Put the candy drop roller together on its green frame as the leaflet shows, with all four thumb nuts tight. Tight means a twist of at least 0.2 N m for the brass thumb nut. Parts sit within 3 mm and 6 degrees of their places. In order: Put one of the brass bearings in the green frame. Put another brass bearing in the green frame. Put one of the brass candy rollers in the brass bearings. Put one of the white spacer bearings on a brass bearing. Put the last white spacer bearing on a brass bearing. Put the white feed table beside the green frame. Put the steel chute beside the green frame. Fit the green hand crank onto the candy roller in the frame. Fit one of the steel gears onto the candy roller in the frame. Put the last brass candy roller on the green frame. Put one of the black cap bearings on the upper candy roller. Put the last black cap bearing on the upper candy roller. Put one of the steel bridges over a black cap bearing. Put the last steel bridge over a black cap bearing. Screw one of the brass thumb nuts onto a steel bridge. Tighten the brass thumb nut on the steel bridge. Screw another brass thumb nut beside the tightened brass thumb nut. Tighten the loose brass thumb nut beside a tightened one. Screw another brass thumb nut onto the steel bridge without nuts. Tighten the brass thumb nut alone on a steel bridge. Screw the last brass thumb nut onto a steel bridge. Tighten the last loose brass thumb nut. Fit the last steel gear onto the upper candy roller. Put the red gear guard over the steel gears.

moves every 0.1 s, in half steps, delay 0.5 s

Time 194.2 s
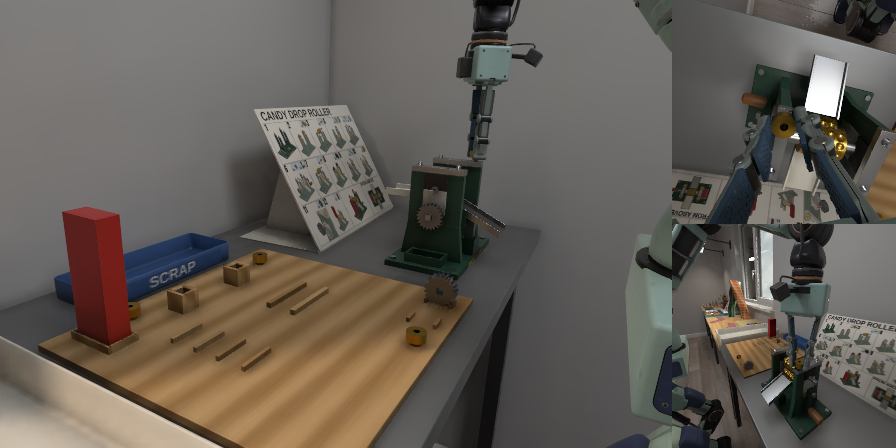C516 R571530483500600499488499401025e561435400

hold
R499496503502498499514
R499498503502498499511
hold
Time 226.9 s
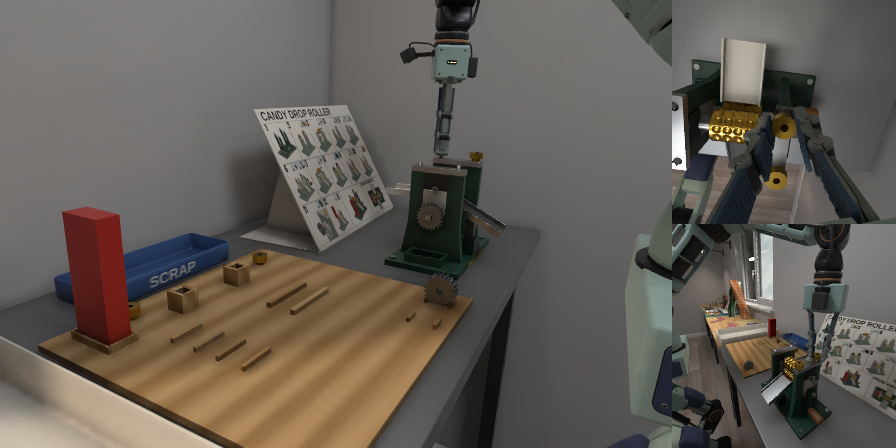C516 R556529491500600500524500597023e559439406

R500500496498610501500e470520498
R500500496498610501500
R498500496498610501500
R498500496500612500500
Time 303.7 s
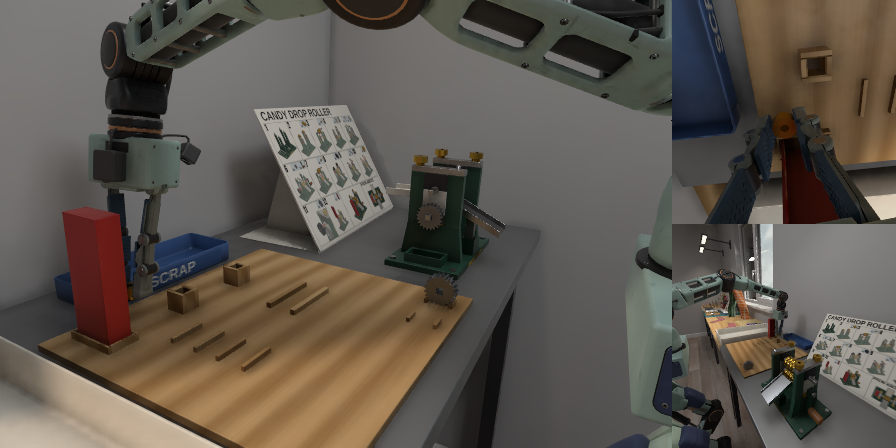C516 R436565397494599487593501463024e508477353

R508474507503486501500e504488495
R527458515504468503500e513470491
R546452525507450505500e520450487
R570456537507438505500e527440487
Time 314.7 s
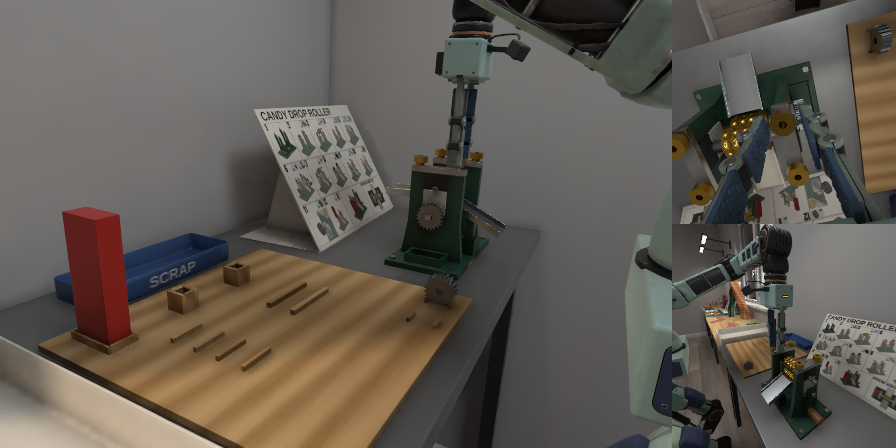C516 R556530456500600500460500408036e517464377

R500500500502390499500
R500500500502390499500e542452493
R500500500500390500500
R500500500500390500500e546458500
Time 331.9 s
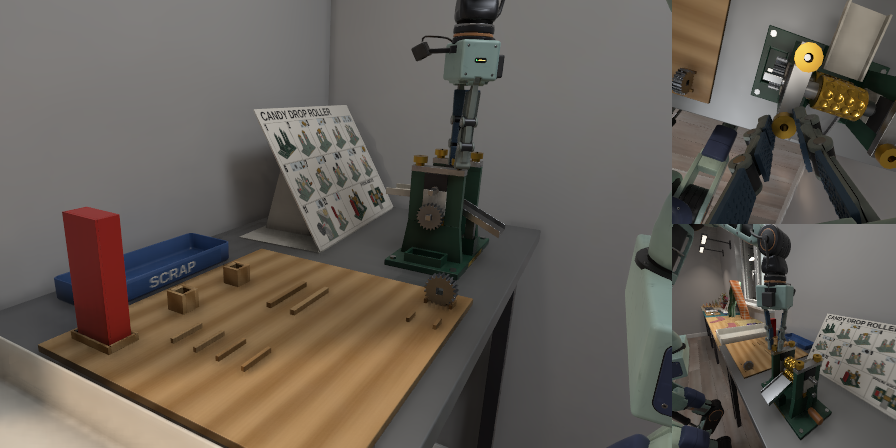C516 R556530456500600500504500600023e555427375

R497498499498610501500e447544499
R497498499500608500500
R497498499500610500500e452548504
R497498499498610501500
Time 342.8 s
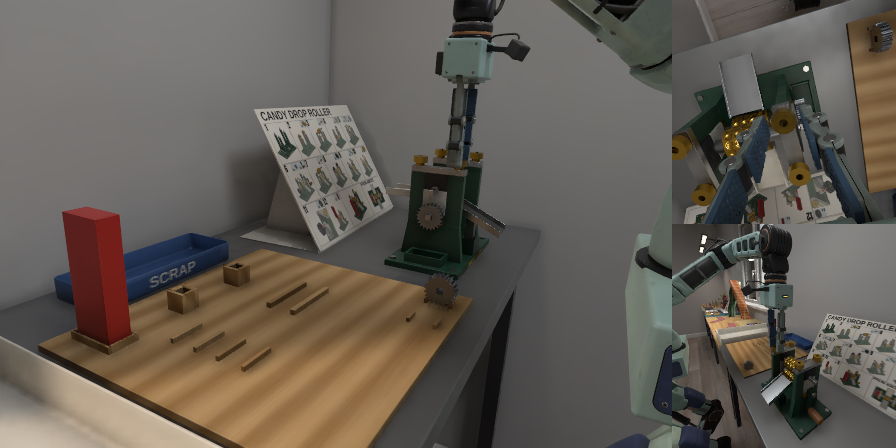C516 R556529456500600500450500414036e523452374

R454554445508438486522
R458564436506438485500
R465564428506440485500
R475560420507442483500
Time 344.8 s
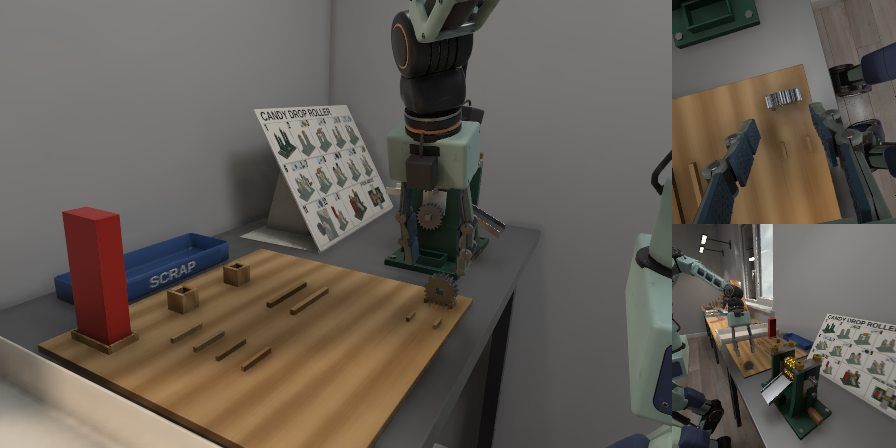C516 R537557404518594530586499450058e539456304

R509536513
R510548515
R509548516
R509540513
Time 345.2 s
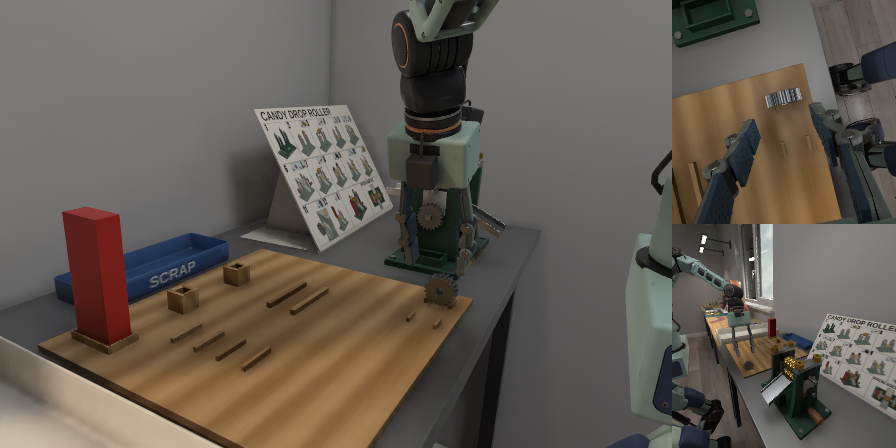C516 R537557404518594529586499450058e539455305

R508528510
R503516505
R501508502
hold
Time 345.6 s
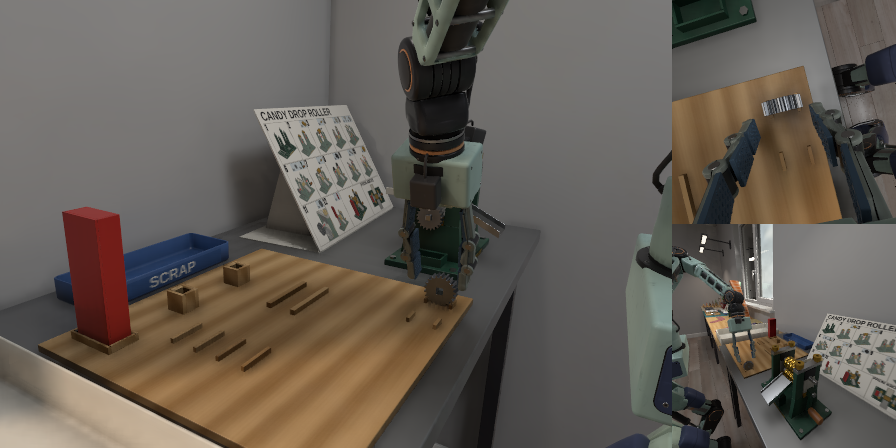C516 R539565406517594529586500450058e534455310

hold
R500500500500500500473
hold
hold
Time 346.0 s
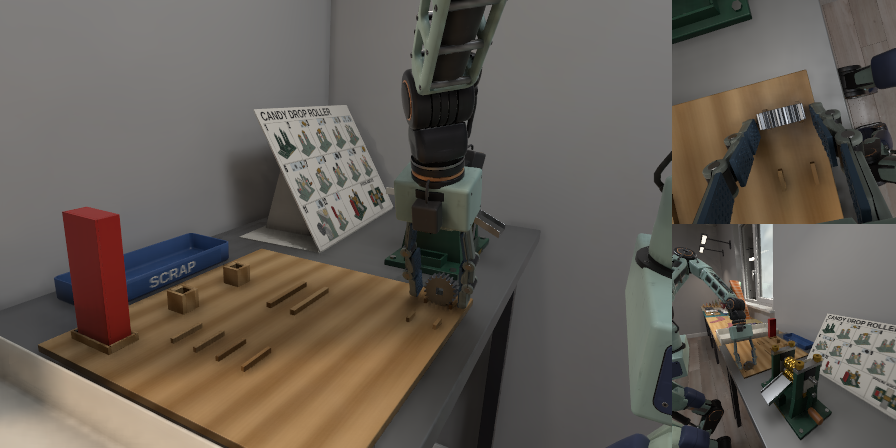C516 R540571409517594529586500450058e530455316

hold
hold
hold
R500498500
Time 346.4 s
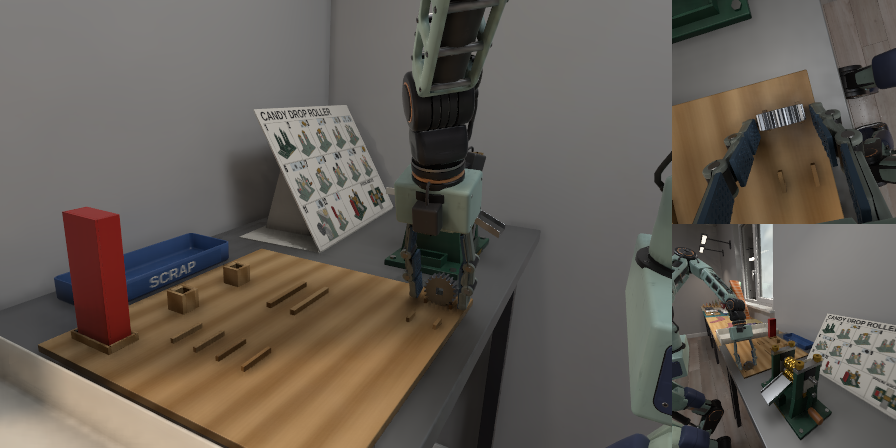C516 R541572409517594529586500450057e530455316

R500490500
R500480500
R500470500
R500462500e517500477
R500468500e514502479
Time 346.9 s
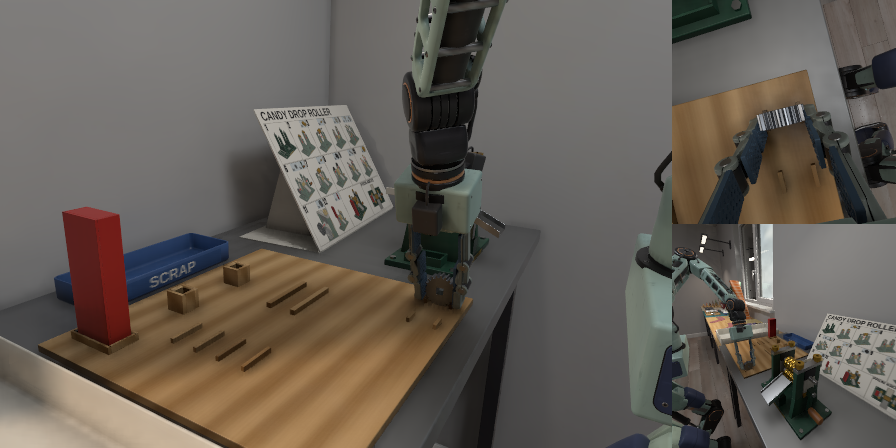C516 R540572409517594529586500450043e530455316

R500478500
hold
hold
R500500500
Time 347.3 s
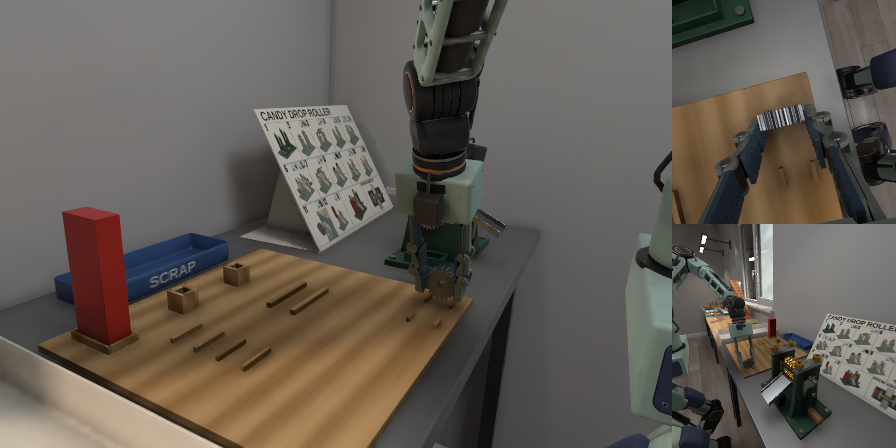C516 R541568409517594529587500450043e532454314

hold
R500496500
R499488507
R498478517
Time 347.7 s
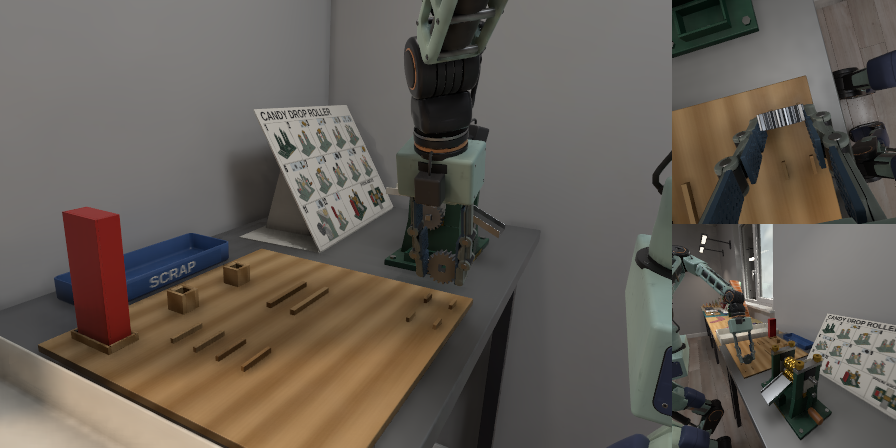C516 R541563409517594529586500450043e534454312

R494466540
R491454559
R489448576
R490446585501500502500
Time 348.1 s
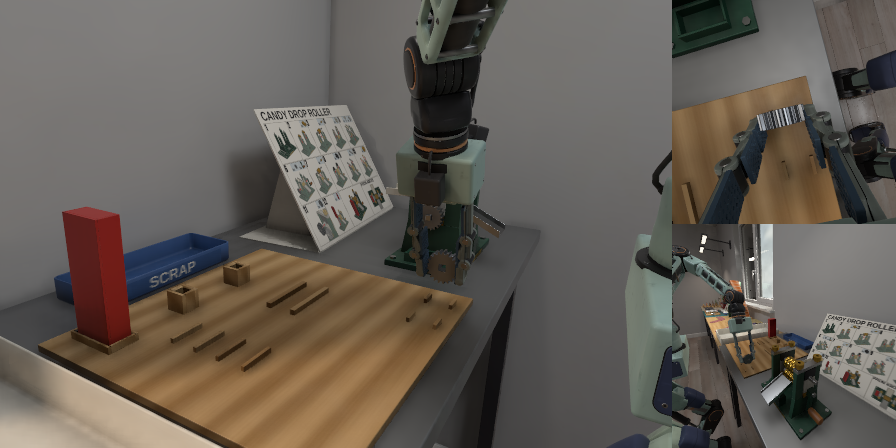C516 R541562409517594529586500450043e534454311

R492452589
R496462584501498502500
R502474574e483494564
R508488560
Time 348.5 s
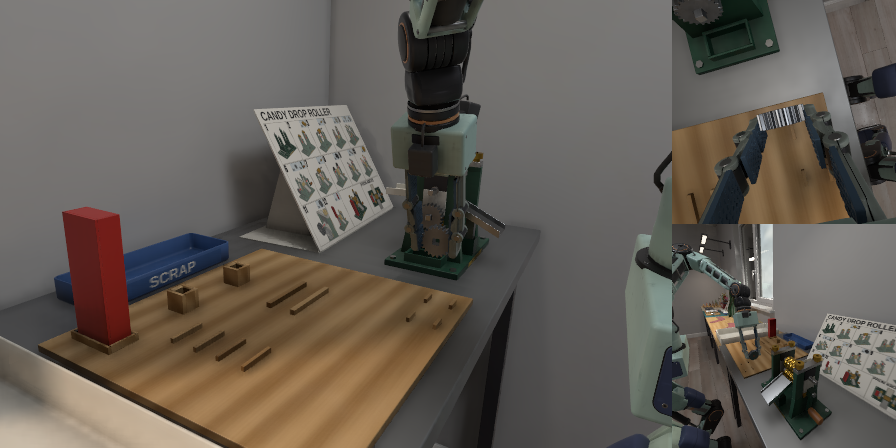C516 R539554419517594529586500450043e533452317

R508498539
R506504524
hold
R501500502
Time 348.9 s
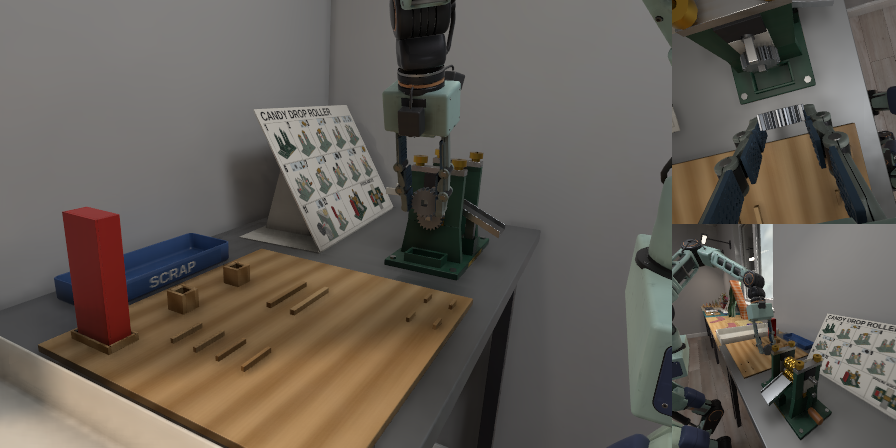C516 R538545438516595528587501450043e528448333

hold
hold
R505500504501500502500
R508500510
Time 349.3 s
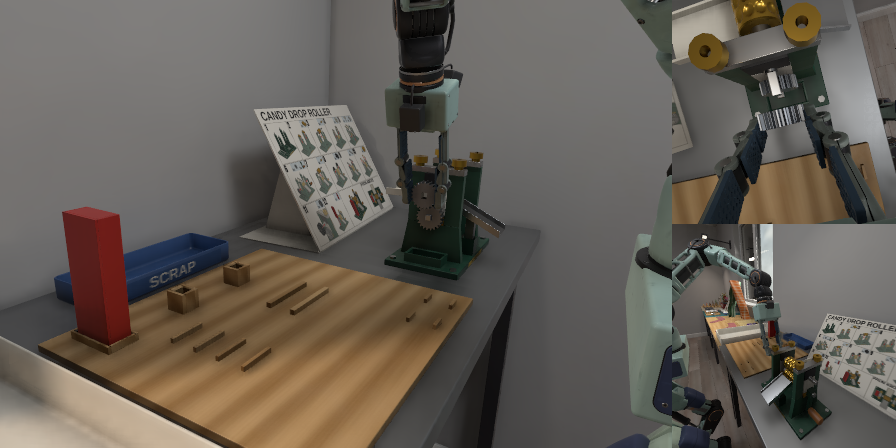C516 R539545445516594529587501450043e526448342

R509500513502500504500
R509498513
R508498511
R508500514
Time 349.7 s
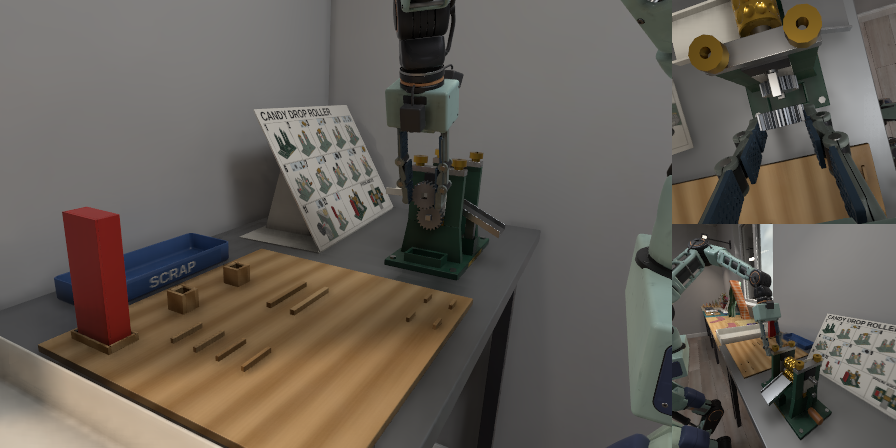C516 R540545445515594529587501450043e526448342

R510500518
R514500522
R513500520
R510500515
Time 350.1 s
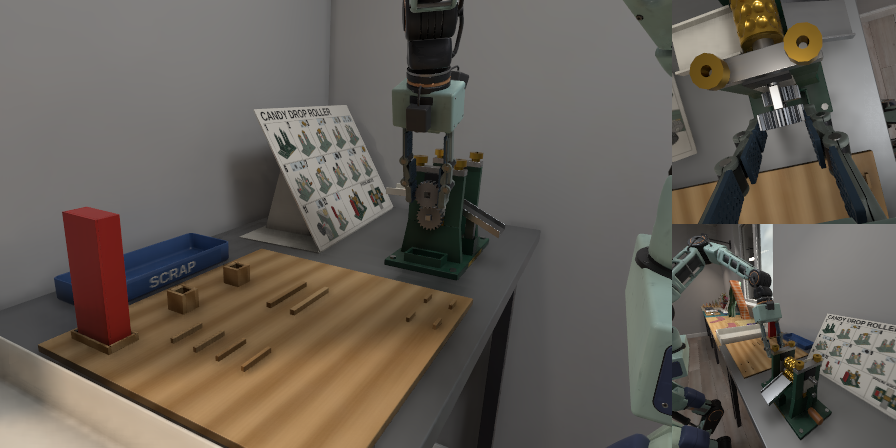C516 R542545448513594530587504450043e527446345

hold
hold
R500500500
hold
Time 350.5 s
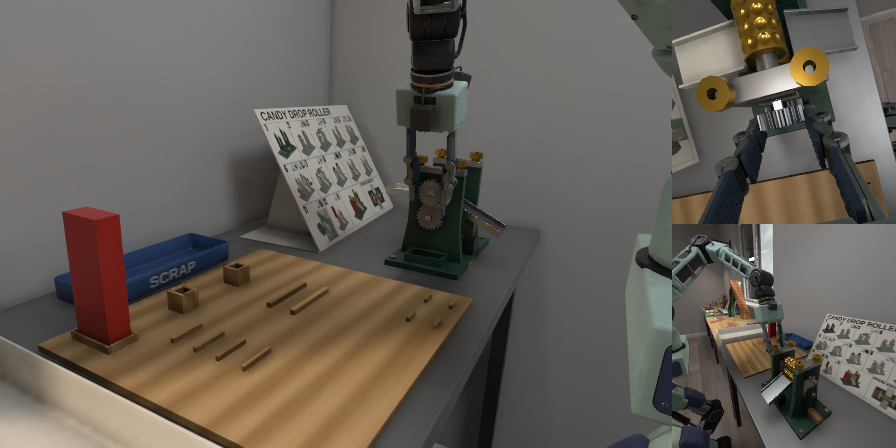C516 R544545452513594530587504450043e527445349

R500500500500500500514
R500500500500500500511
hold
hold
R500498500
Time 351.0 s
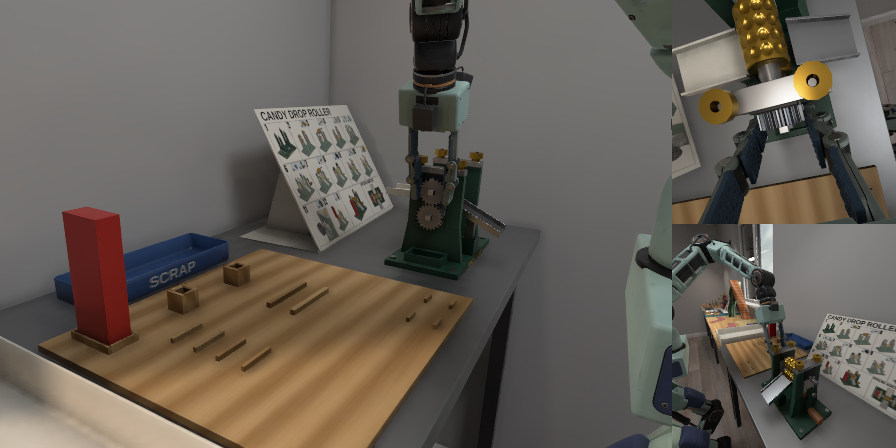C516 R545545453513594530587504450043e527445351

R498488496
R495472491
R489446481498500501500e510494467
R482426471
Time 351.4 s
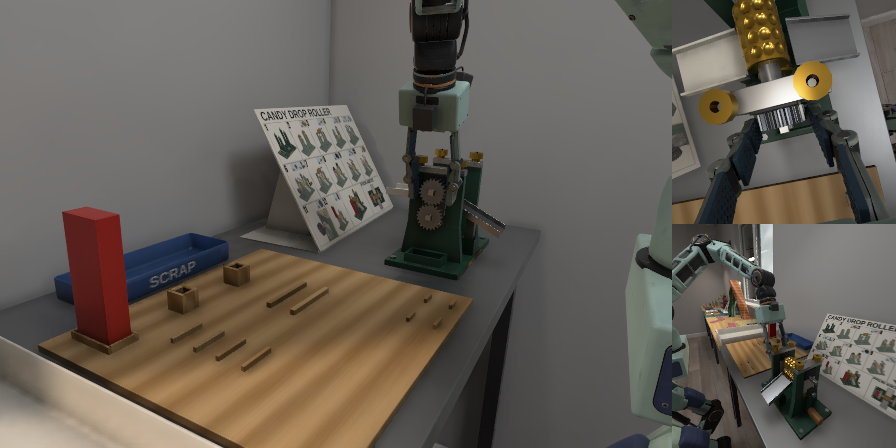C516 R545545453513594530587504450054e527445351

R461428458496500502500
R436442446494500501500
R418468442492500502500
R406490440492500502519e491522462
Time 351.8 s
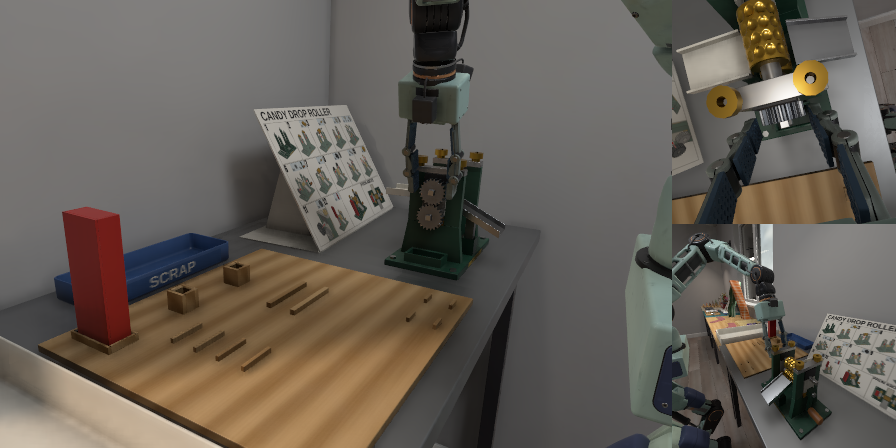C516 R544541452513594530587504450054e528444349

R404502441490500503500e485526469
R401504440490500503500
R403502439490500503500
R403500439491500505500
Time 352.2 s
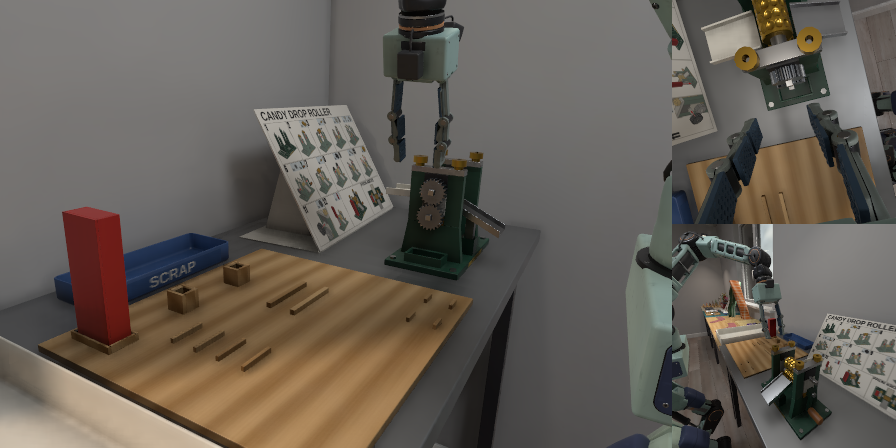C516 R534526443512595528587504450054e531443338

R403502439491500505500
R404502441491500505500e486520492
R404502441491500505500e484522495
R403502439491500505500e485520501
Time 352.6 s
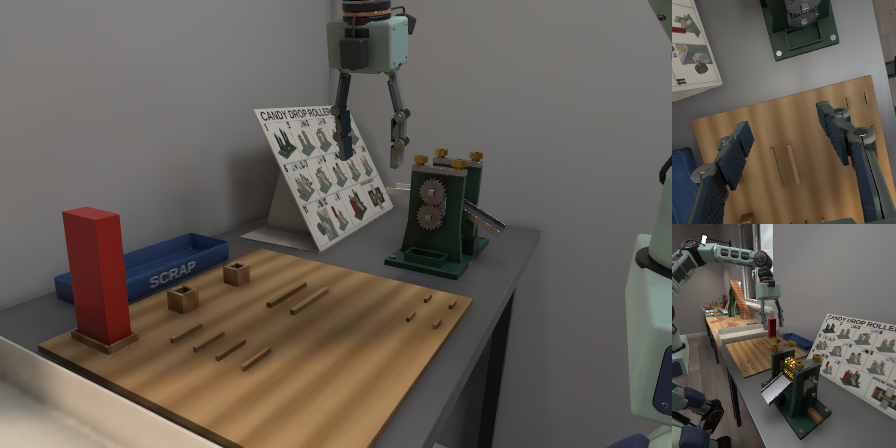C516 R513526430510597522586502450073e529448330

R404500441491500505500e485518506
R404500441491498505500e481520511
R403502439491498505500e480522513
R404502441491500505500e477524520
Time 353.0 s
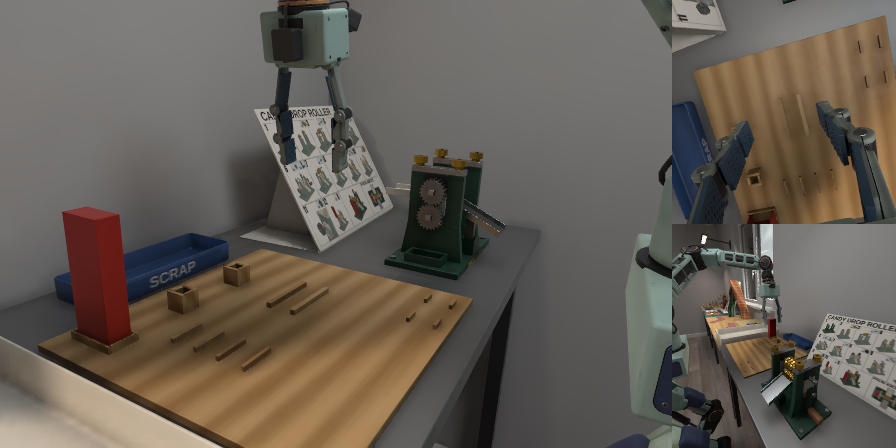C516 R491526417508598516586502449073e527452327

R402502442491500505500e475524525
R402500442491500505500e474526532
R405502443491500505500e474528539
R408502445491500505500e476532543
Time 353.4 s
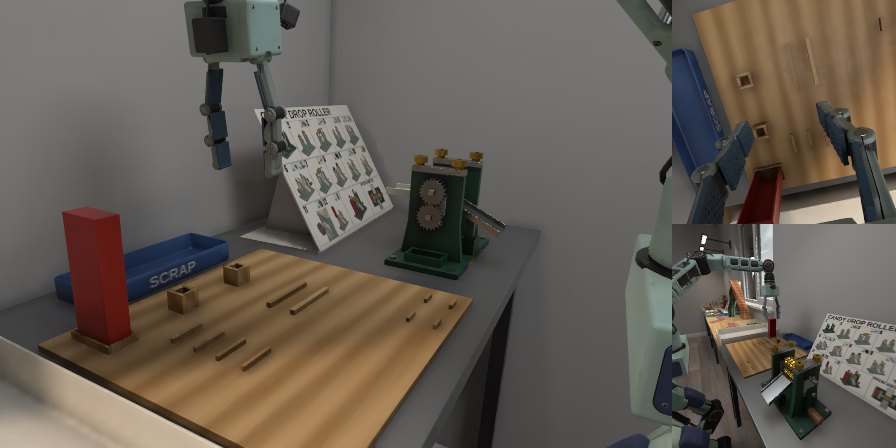C516 R471526404506599511586501449073e523457328

R423508455492500507500e476530540
R442514465494500506500e482526533
R463516479496500505500e488518520
R482516492e492508507
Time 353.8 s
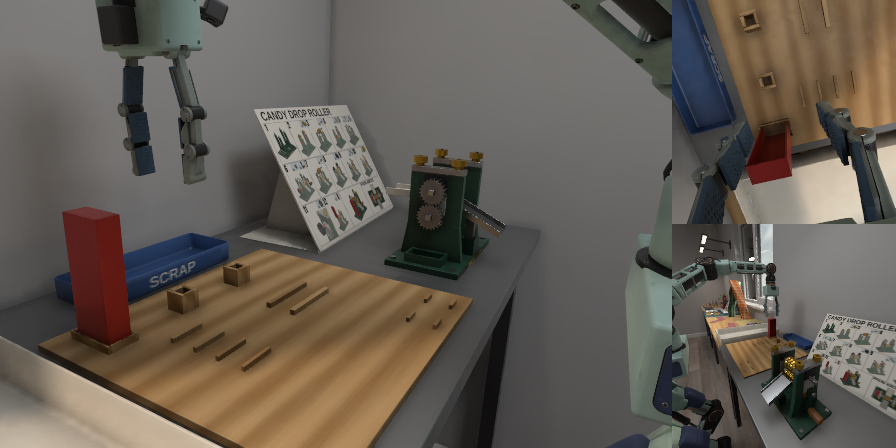C516 R449526391504600505586499449073e517463333

R493510499496500502500e499504503
R498504501
hold
R500500500
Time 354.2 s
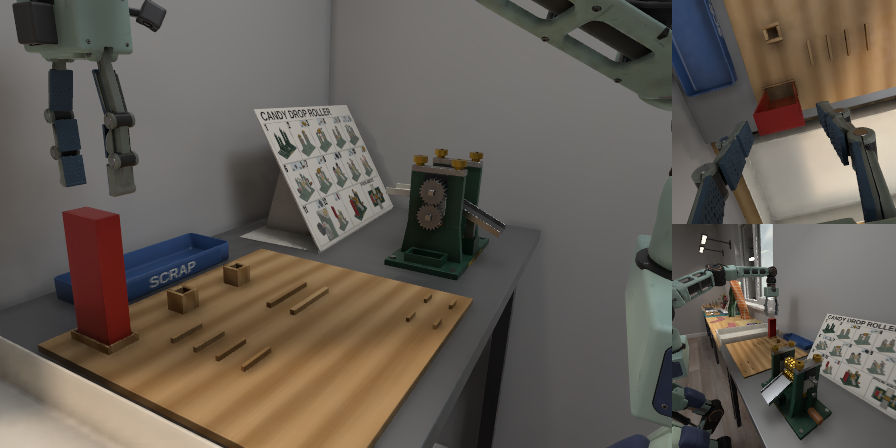C516 R435528382502600501586499449073e512470342

R500502500501500502500
R500512504
R501526506501500502500
R500540504
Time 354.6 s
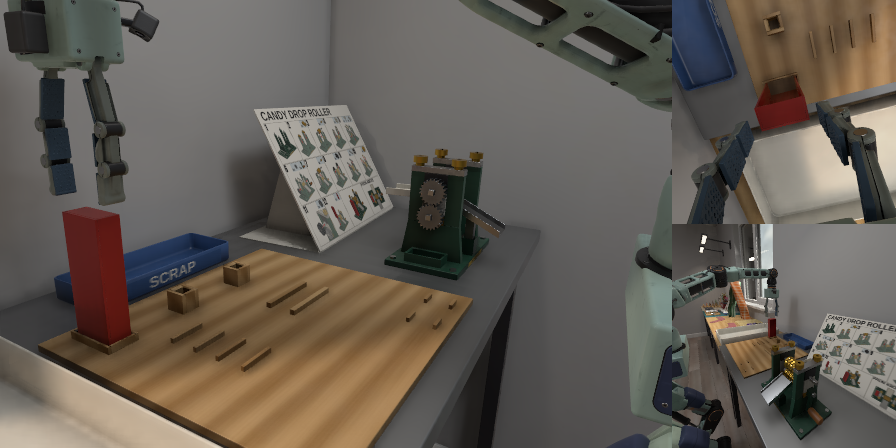C516 R433530381501600500586499449073e511472343

R500546500
R500538500
R500524500
R500510500
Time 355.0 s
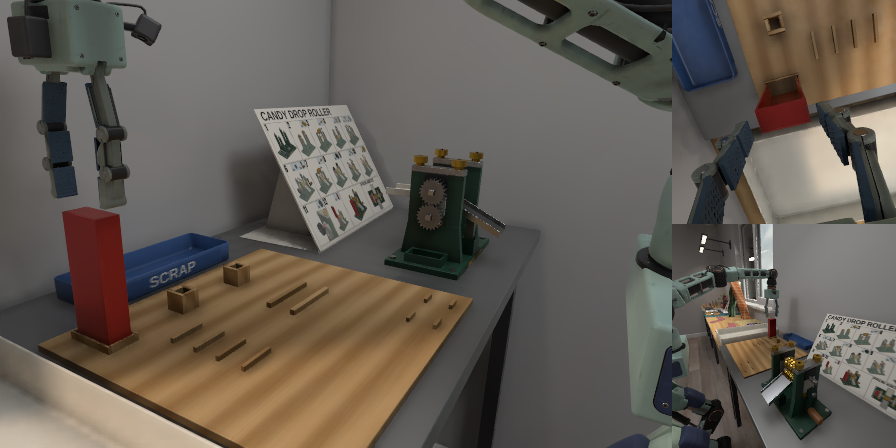C516 R433532382500600500586500449073e511472342

hold
R500500500501500502474
hold
hold
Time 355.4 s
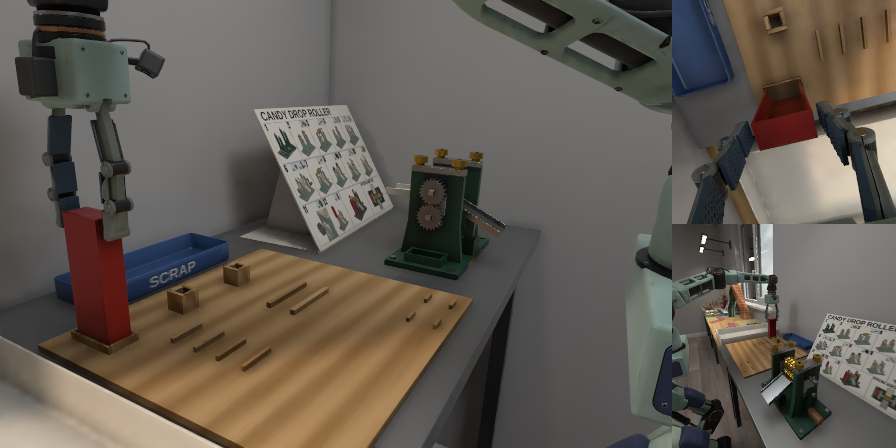C516 R433541382500600500586500449073e511474340

hold
hold
hold
hold
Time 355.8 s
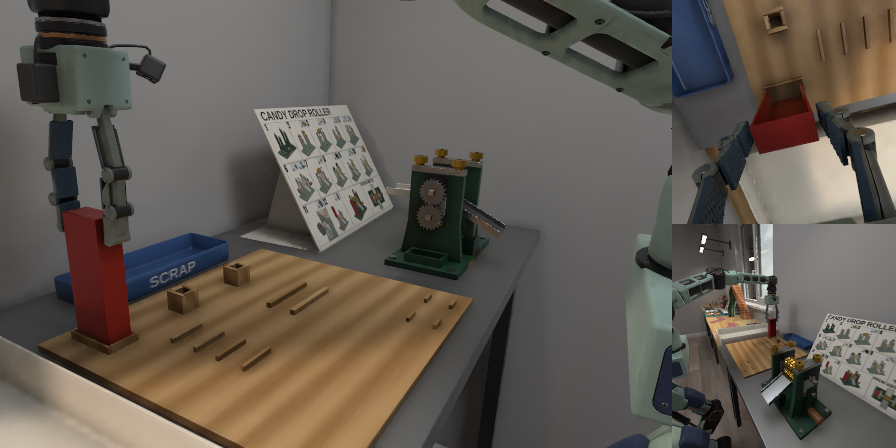C516 R433541382499600500586501449069e511474339

R500492500
R500484500
R500472500
R500468500
R500470500
R500480500
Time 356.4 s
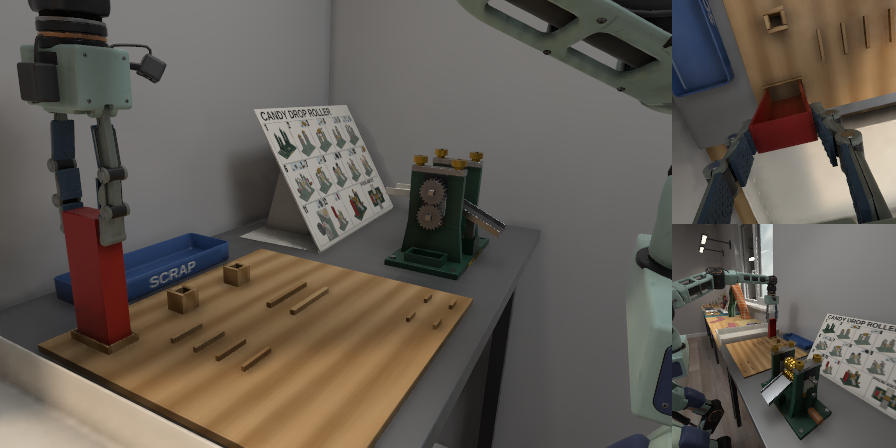C516 R433541382499600500586501449058e511474339

hold
hold
hold
R506488503e499500498
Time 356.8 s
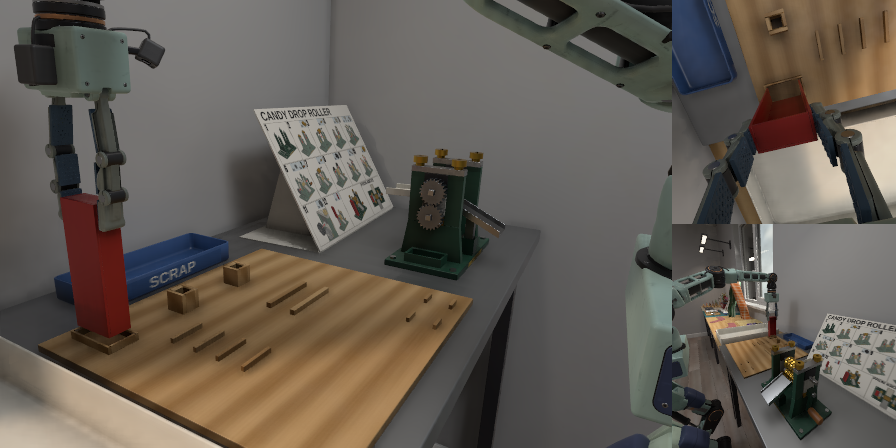C516 R433536382499600500586501449058e511472340

R515476510
R538470523
R564472538
R583480548
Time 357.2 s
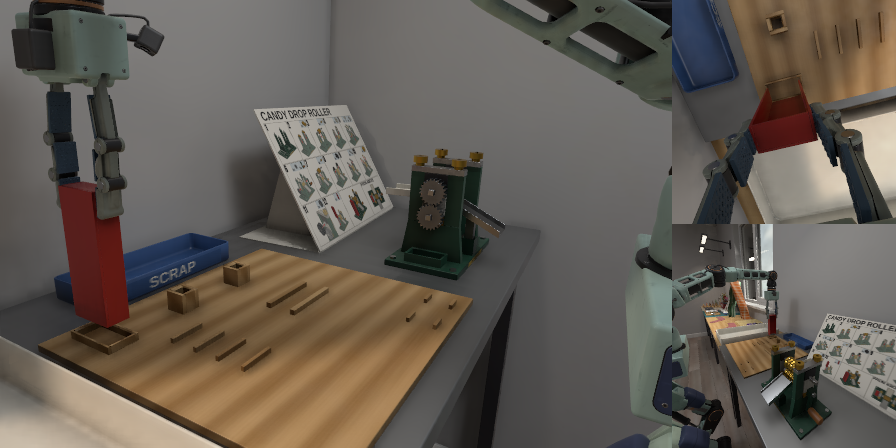C516 R433534382499600500586501449058e512471341

R593490554e527462474
R598496558e525468479
R595500557e522470490
R595502557e521470497
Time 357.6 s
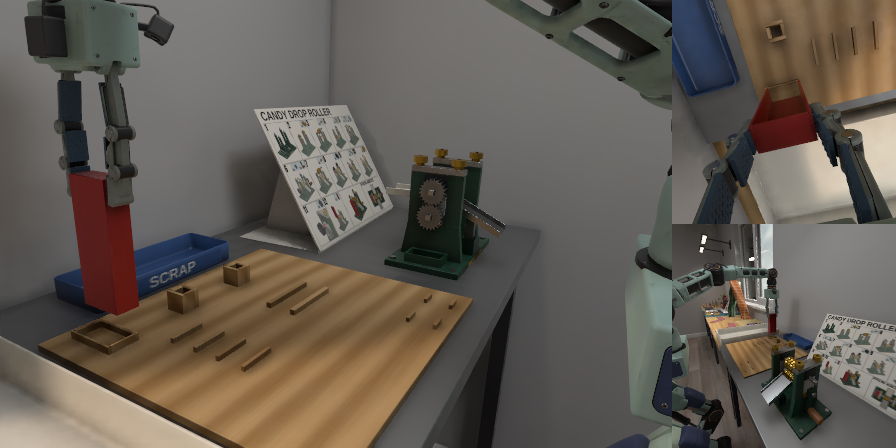C516 R437530385499600500586501449058e513468339

R595502557e520470503
R598502558e518472508
R599502560e517474514
R596504559e515474519
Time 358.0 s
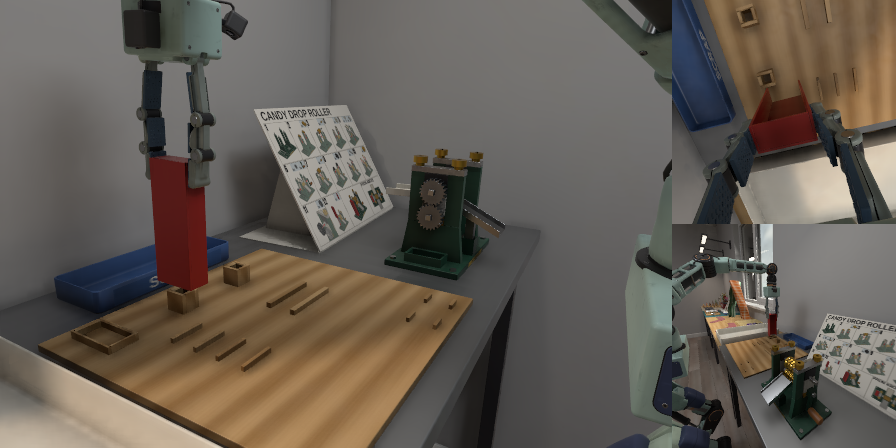C516 R457528396498600500586502449058e520459333

R596502559e513476525
R595502557e511478528
R597502556e511478533
R595504557e510478540
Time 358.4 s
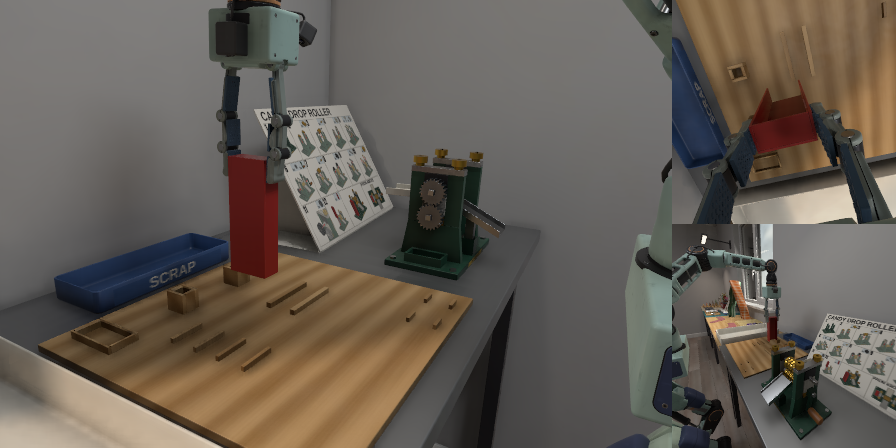C516 R478528408499600500586501449058e525452333

R595504557e510482543
R593504556500500500500e510484547
R588506552e509486550
R581508552e506490549
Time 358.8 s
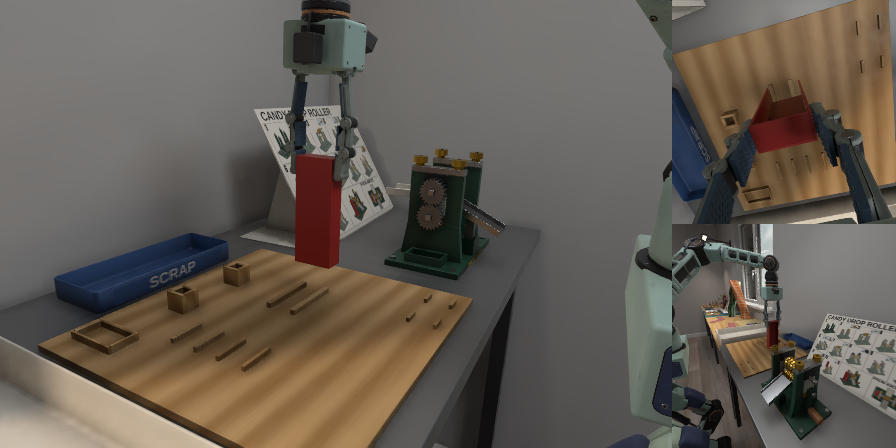C516 R499529420499600500586501450058e528446338

R573510549
R561510544
R551512538
R533512527
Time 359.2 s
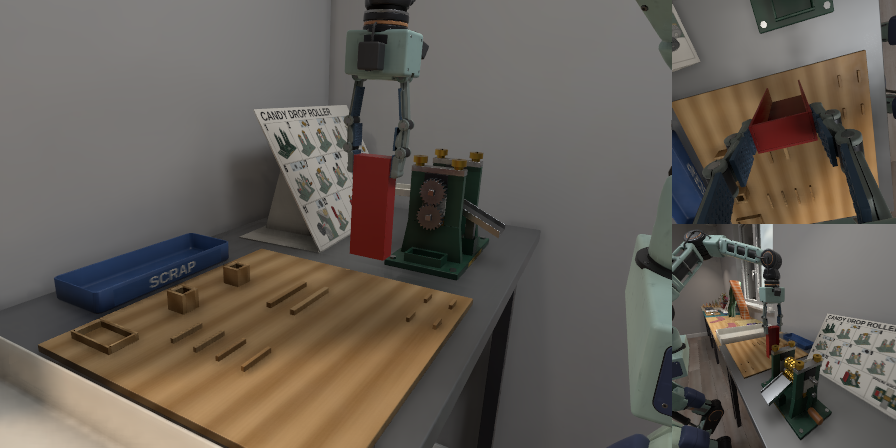C516 R520530433498600499586501450058e531442348

R517510518
R508504510
R502500504
hold
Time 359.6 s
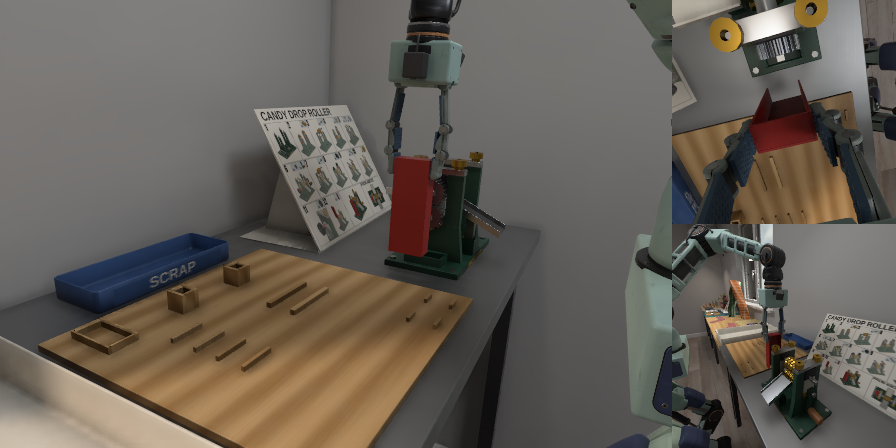C516 R536533443498600499587501450058e532440359

hold
R503500505
R506502511
R507502512
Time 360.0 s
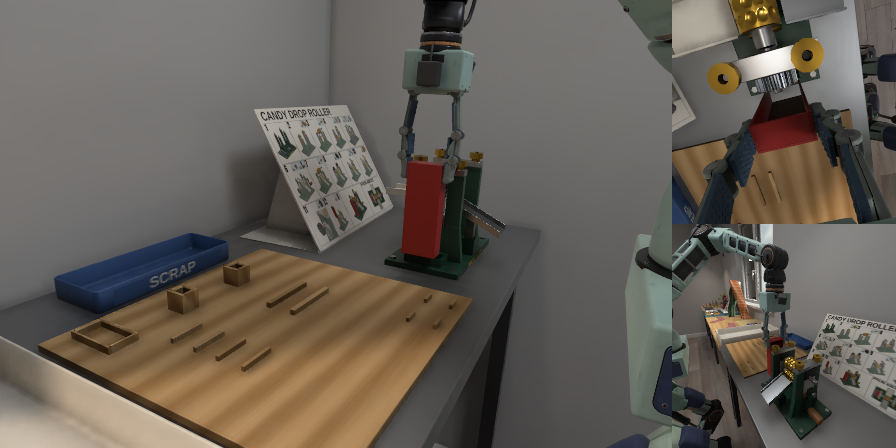C516 R541535447499600499587501450058e533440364

R507502512
R509502513502498499500
R510504515
R509502513e493508513
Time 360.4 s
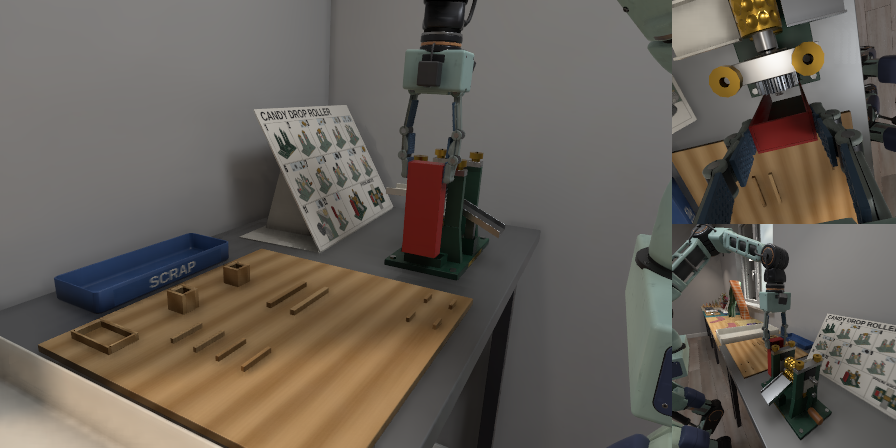C516 R541535448499600499587501450058e533440364

R508502514e493508513
R506506511
R503508505
R501510502
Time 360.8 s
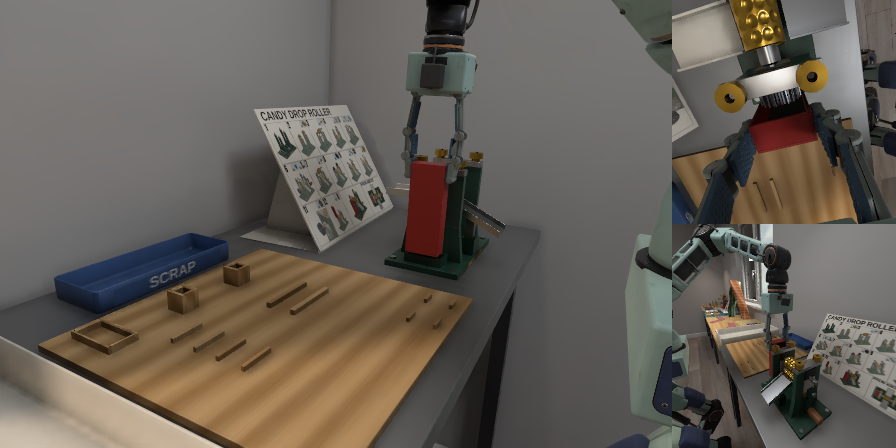C516 R543535451499600500587501451058e533441367

R500510500
hold
hold
hold
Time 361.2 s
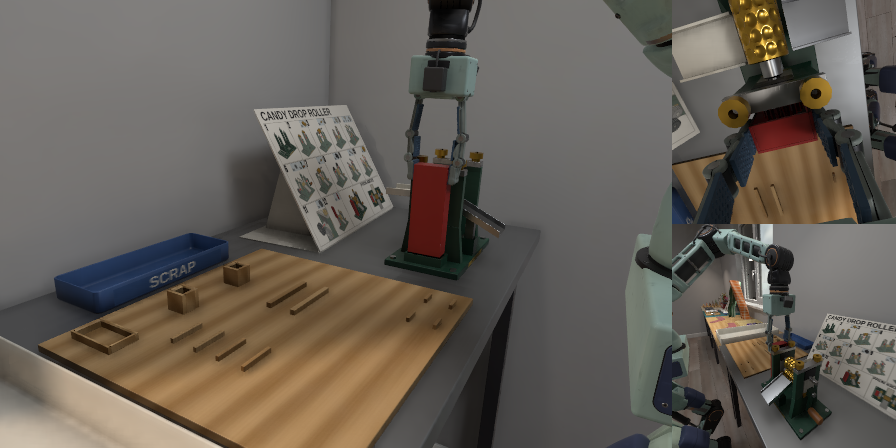C516 R545537454499600500587501451058e532442370

R500506500
R500512500
R500512500
R500510500
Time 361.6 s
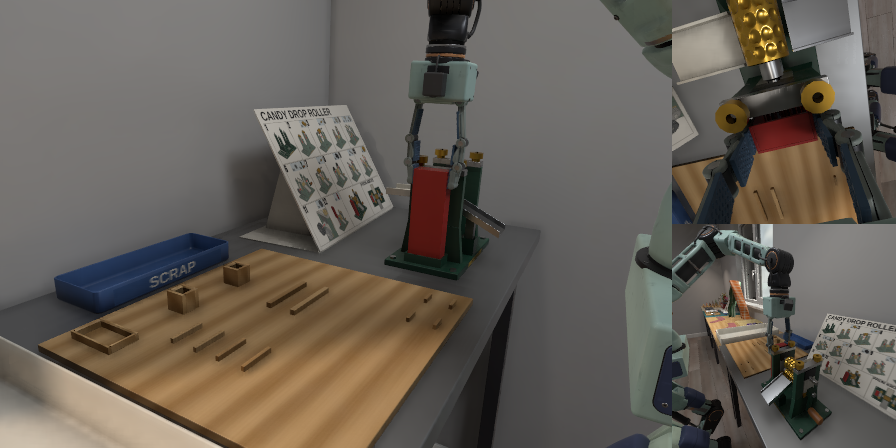C516 R545538454499600500587501451058e531442371

hold
R500502500500500500515
R500502500500500500510
hold
hold
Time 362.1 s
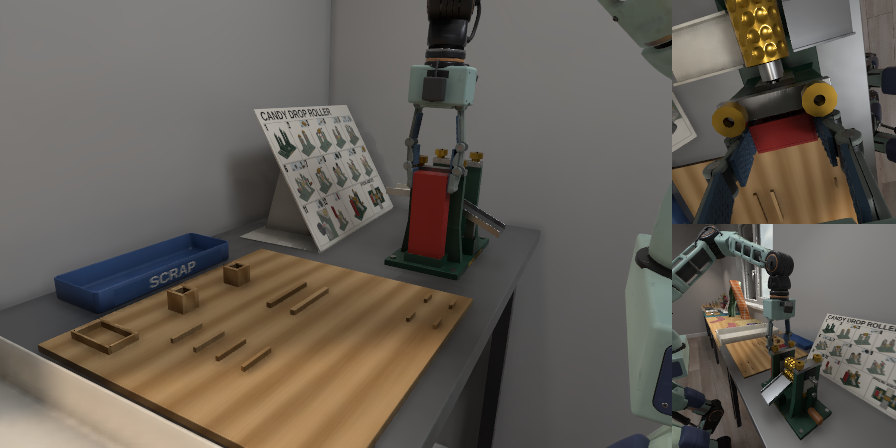C516 R545540454499600500587501451058e531443371

hold
hold
R500488500
R500472500
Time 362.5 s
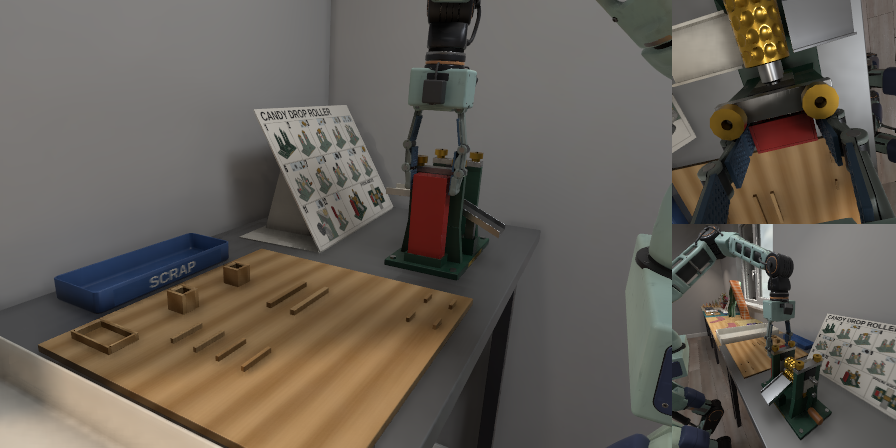C516 R545541454499600500587501450068e531443372

R499448498
R495430498e514484479
R476426490e508486473
R457432480e505490468
R442440473
